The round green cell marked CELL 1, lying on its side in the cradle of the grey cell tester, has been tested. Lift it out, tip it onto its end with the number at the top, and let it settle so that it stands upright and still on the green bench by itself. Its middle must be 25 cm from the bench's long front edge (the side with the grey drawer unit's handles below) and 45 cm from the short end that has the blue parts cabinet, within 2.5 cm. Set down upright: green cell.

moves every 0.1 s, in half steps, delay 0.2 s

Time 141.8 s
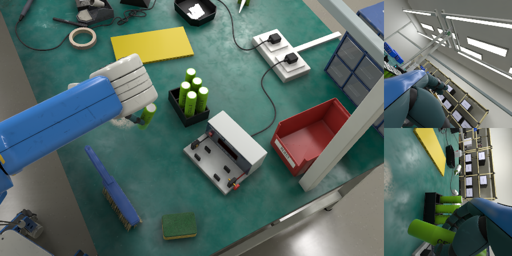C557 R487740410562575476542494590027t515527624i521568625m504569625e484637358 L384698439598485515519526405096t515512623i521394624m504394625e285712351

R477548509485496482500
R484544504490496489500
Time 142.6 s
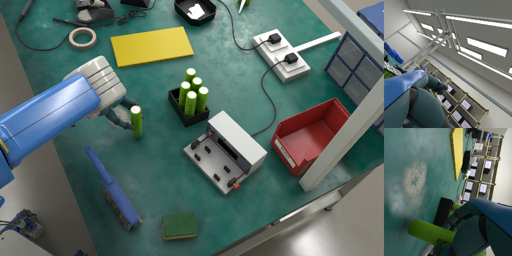C557 R480753414575558469538500593026t515527624i521568625m504568625e467655371 L384698439598485515519526405096t515512623i521394624m504394625e285712351

R501496496
R503496496
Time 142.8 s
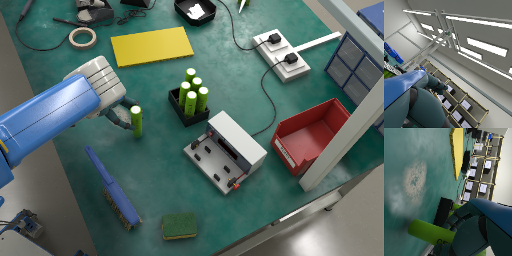C557 R480753414575558469538500593026t515527624i521568625m504568625e467655370 L384698439598485515519526405096t515512623i521394624m504394625e285712351

hold
hold
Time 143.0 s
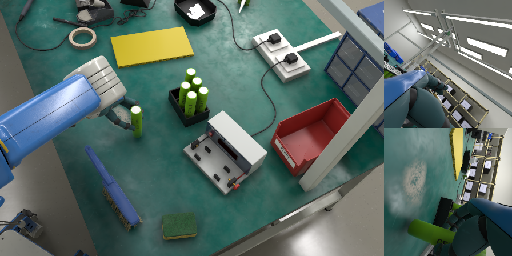C557 R480753413575558469538500593026t515527624i521568625m504568625e467655370 L384698439598485515519526405096t515512623i521394624m504394625e285712351

hold
R500496498
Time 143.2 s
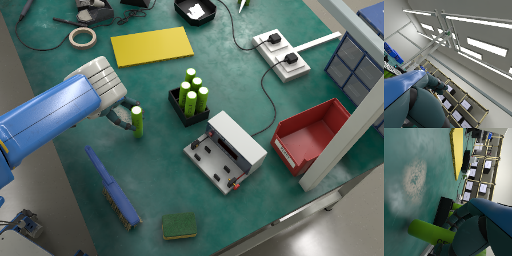C557 R481753413575558469538500593026t515527624i521568625m504568625e467655370 L384698439598485515519526405096t515512623i521394624m504394625e285712351

R500500498
R500502498
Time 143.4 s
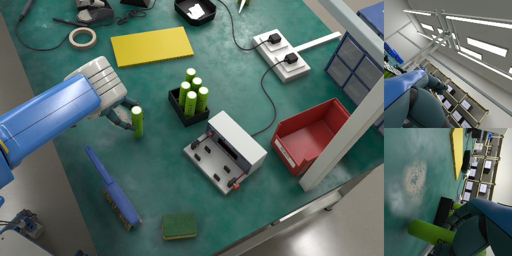C557 R481753413575558469538500593026t515527624i521568625m504568625e467655370 L384698439598485515519526405096t515512623i521394624m504394625e285712351

R498504498
R500504498
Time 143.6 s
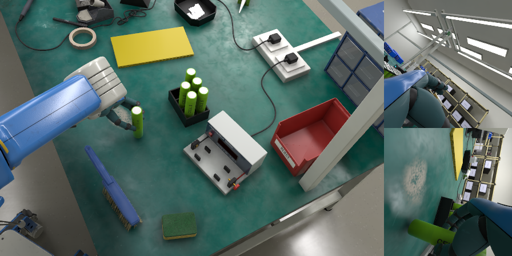C557 R481754413575558469538500593026t515527624i521568625m504568625e467655370 L384698439598485515519526405096t515512623i521394624m504394625e285712351

R500504498498500500500
R498504498
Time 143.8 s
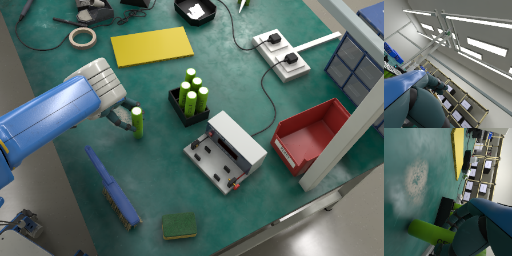C557 R481755413575558469538500593026t515527624i521568625m504568625e467656370 L384698439598485515519526405096t515512623i521394624m504394625e285712351

R498502498
R498500498m500493497
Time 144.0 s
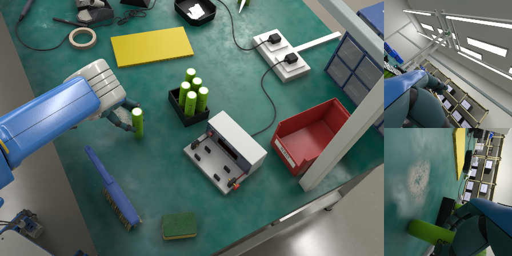C557 R481755413575558469538501593026t515527624i521568625m504568625e467657370 L384698439598485515519526405096t515512623i521394624m504394625e285712351

R500500498
R500502498
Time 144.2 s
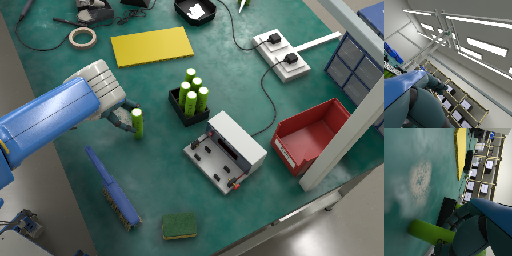C557 R481756413575558469538501593026t515527624i521568625m504568625e467657370 L384698439598485515519526405096t515512623i521394624m504394625e285712351

R500502498
R498502498500500502500
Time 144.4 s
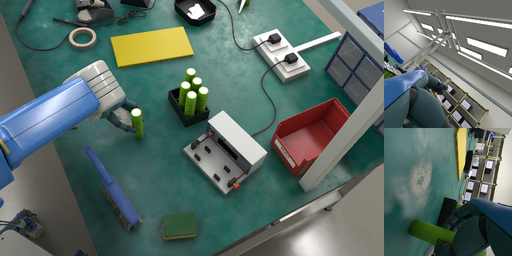C557 R481757413575558469538501593026t516527624i521568625m504568625e466658370 L384698439598485515519526405096t515512623i521394624m504394625e285712351

R500496498500500500500
R500496498500500500500
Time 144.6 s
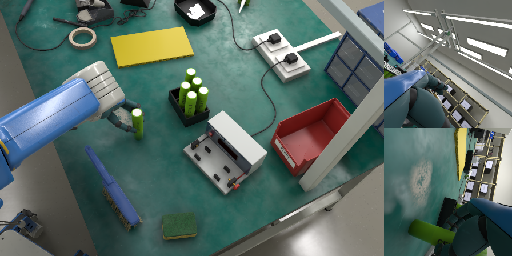C557 R481757413575558469538501593026t515527624i520568625m504568625e466658370 L384698439598485515519526405096t515512623i521394624m504394625e285712351

R500496498
hold
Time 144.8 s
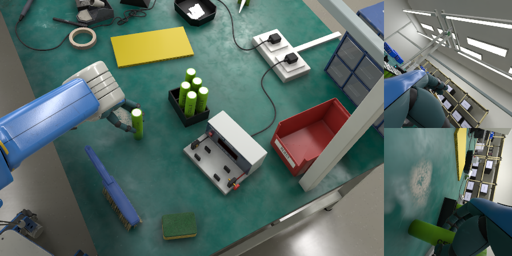C557 R481757413575558469538501593026t515527624i521568625m504568625e466658370 L384698439598485515519526405096t515512623i521394624m504394625e285712351

hold
hold
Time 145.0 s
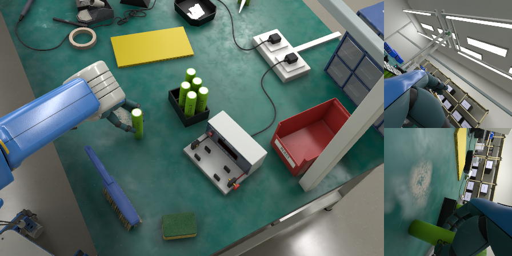C557 R481757413575558469538501593026t515527624i521568625m504568625e466658370 L384698439598485515519526405096t515512623i521394624m504394625e285712351

R499498496t500511498i500492498m501496499
R500500498t500503500i500498500m500499500
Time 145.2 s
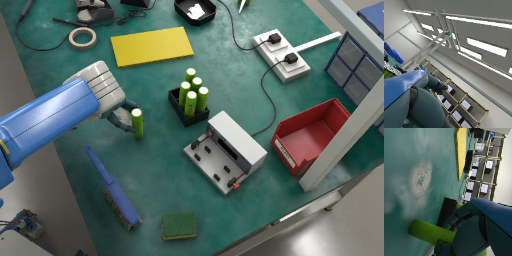C557 R481757413575558469538501593026t515527624i521568625m504568625e466658370 L384698439598485515519526405096t515512623i521394624m504394625e285712351

Rt500499500i500502500m500502500
R498498498t500497500i500504500m500504500
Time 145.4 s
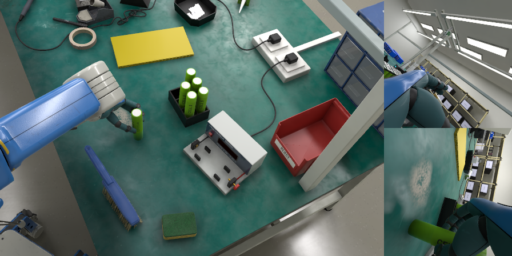C557 R481757413575558469538501593027t515526624i521568625m504568625e466658370 L384698439598485515519526405096t515512623i521394624m504394625e285712351

R496496499t501494500i500507500m500507500
R494494501t501480499i500518499m500518500
